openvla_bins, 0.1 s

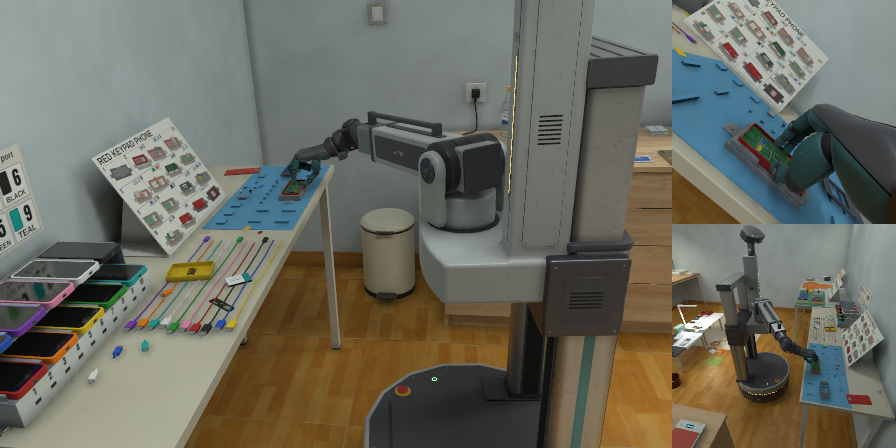R -114 -136 1772, -32 84 43, -95 -31 -9, 19, tips 15 31 122, 24 65 123, 7 65 123, -9 31 78, -18 32 70. Base. Camera 1405, -7 -91 -40

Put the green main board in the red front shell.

130 129 128 128 129 128 59 128 129 128 128 128 128 128 127 128 128 128 128 128 128 128 128 128 128
